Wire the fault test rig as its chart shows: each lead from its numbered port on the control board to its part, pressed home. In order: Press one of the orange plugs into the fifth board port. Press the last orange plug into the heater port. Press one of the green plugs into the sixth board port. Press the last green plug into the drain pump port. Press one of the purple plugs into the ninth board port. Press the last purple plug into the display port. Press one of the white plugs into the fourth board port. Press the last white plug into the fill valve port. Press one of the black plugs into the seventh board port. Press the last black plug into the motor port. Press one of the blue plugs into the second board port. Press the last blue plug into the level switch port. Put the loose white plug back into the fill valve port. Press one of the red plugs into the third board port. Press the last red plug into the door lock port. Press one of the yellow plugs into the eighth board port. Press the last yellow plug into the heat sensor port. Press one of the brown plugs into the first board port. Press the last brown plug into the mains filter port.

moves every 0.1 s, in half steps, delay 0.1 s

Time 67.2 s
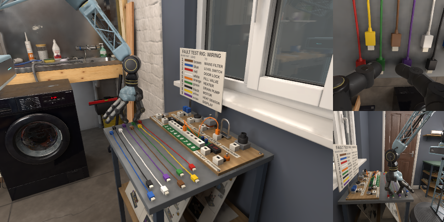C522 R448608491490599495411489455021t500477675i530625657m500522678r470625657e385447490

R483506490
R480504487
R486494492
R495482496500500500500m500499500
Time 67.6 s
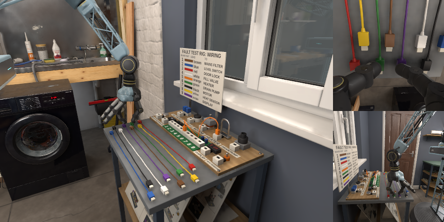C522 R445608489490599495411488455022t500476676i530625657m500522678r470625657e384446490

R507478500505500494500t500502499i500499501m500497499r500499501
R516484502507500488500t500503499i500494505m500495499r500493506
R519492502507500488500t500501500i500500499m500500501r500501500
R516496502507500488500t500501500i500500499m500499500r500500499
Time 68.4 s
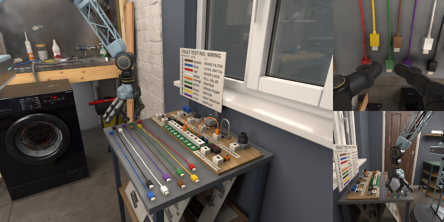C522 R449604490500600500411500455019t500478676i530626656m500520678r470625656e384440487

hold
R498514499498498499500
R495528496498496499500
R495536496500496500500
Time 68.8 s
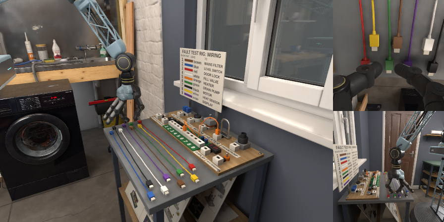C522 R449607490500600500411500453019t500478676i530625657m500520678r470625657e385442488

R500532497
R500518500
R499506502
Rt500503500m500497500
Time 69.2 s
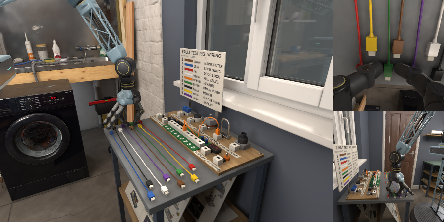C522 R449611489500600500412500453018t500478676i530625657m500520678r470625657e387444488

Rt500504500m500495500
hold
Rt500505500m500495500
Rt500501499m500498499
Rt500503499i500497502m500494498r500497503
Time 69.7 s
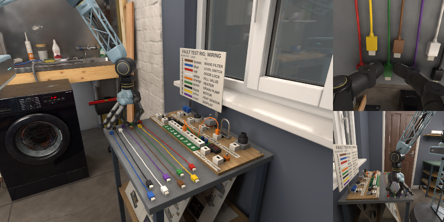C522 R449611489500600500412501453013t500481676i530625657m500517678r470625657e387444488

Ri500494505r500493506
Rt500504499i500493506m500494498r500493506
Ri500496503r500493506
Ri500498501r500493505
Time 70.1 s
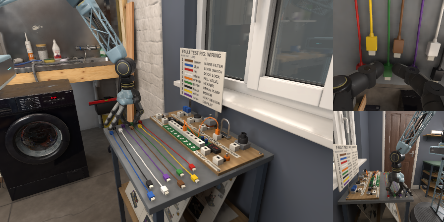C522 R449611489501600500412501453012t500480676i530615665m500516678r470618663e387444488

hold
R498492499
R498470499i500503498r500496503
R503444500500502500500r500494504
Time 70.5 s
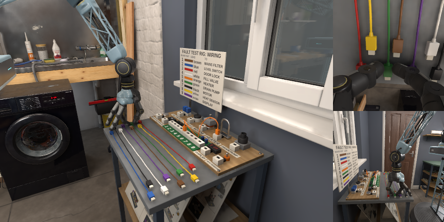C522 R449609489500600500412500453012t500481676i530609669m500516678r470612667e386442487

R508426503502506501500
R516432505502514501500r500498501
R531452508504524501500r500499501
R539474511504532501500
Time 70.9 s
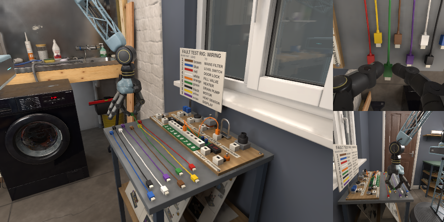C522 R452595490500600502408501462012t500481676i530614666m500516678r470608670e382434484

R545490513504536501500
R545498513507536500500r500501499
R543502512507536500500
R543502512507536500500
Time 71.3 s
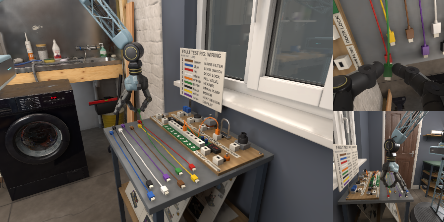C522 R460594493500600506401501484012t500481676i530614666m500516678r470608670e384436485

R542502514507536500500r500499500
R544500515508534499500
R546502512507534500500r500497501
R548504513506534499500
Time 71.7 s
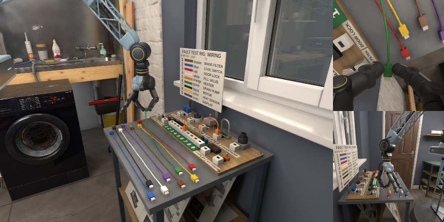C522 R471594496502599511401501514012t500481676i530614666m500516678r470606670e390441485

R548508516506532499500
R548510516506524499500
R546516512503514500500
R536514509
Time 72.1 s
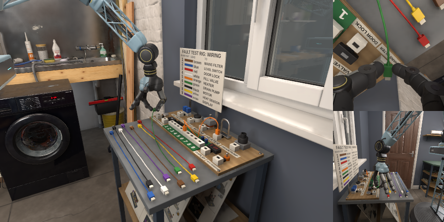C522 R481597499504599513405500531012t500481676i530614666m500516678r470605671e395448487

R516508505
hold
hold
hold
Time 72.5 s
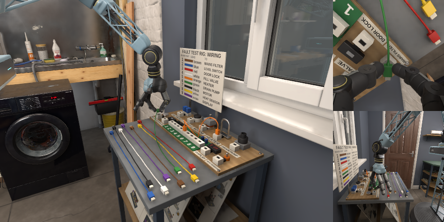C522 R483598500504599513405500531012t500481676i530614666m500516678r470605670e396449487

hold
R500512500
R500524500
R501530498
R500524497
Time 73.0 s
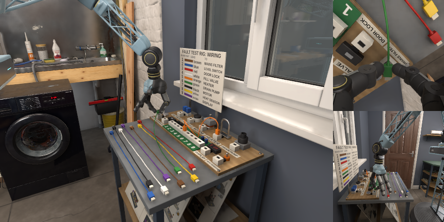C522 R483601500504599513405500531012t500481676i530614666m500516678r470605670e398452487

R498518499
R497518500
R497518500
R499506502
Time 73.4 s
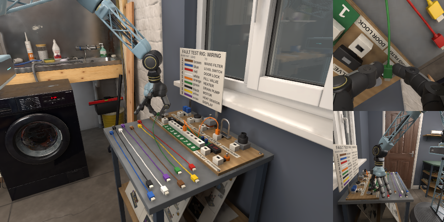C522 R483605500504599513405500531012t500481676i530614666m500516678r470605670e399454488

R500486500500502500500
R498474499499506502500
R494474501494514505500
R490484503491522508500
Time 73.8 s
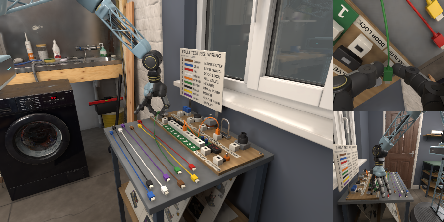C522 R483602500504599512406499534012t500481676i530614666m500516678r470605670e396453488

R490492503487528510500
R492496501486530512500
R492498501486532512500
R492498501486532512500
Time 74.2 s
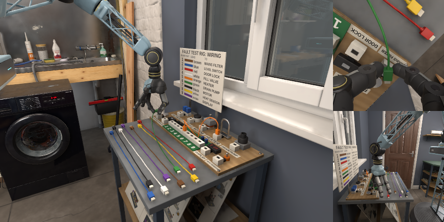C522 R480600500498600503415496553012t500481676i530614666m500516678r470605670e393458492

R490498503486532512500
R492498501486532512500
R490500500486532512500
R492500501486532512500
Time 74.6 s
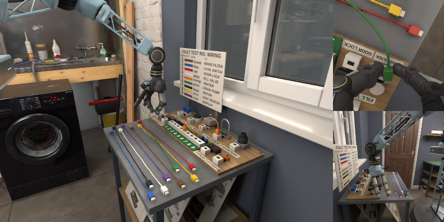C522 R478600500490599496428496570012t500481676i530614666m500516678r470605670e392464493

R492502501485530514500
R493502500486530515500
R494508498488526513500
R496514499490520510500
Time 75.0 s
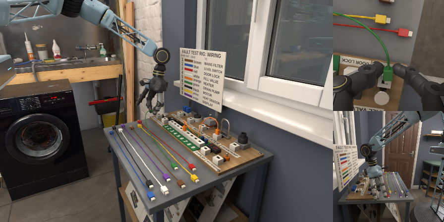C522 R476600500477597488449498586012t500481676i530614666m500516678r470605670e396472494

R496526502493512510500
R499532502496504509500
R504522501500500503500
R508506503505500494500
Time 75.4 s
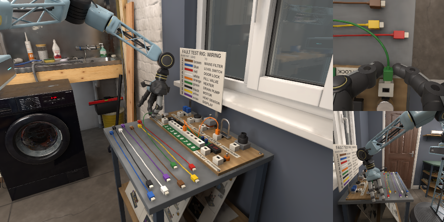C522 R476605501470594485455500589012t500481676i530614666m500516678r470605670e400478493

R508490503510500483500
R508484503514500475500
R506480505516500469500
R509480504515500466500
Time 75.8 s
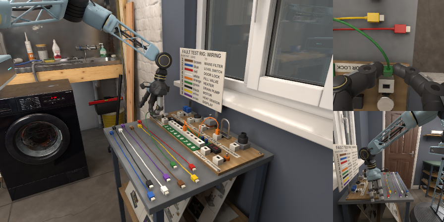C522 R478604502483598493455499589012t500480676i530614666m500516678r470605670e392471495

R509484504515500466500
R511488506517500468500
R509492504513500472500
R506496502508500479500
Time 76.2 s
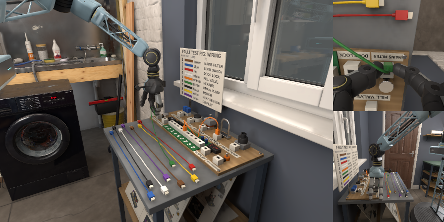C522 R480601503503600503455499589012t500480676i530614666m500516678r470605670e385463496

R503498502
hold
hold
hold
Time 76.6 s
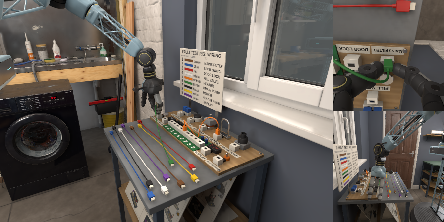C522 R481601503512599506455500589012t500480676i530614666m500516678r470605670e381461496

Rt500510496i500501499m500488495r500502499
R501498498t500517493m500477490r500501500
R503486500t500522490i500498501m500469484r500497502
R504476501503500500500i500498502r500493504
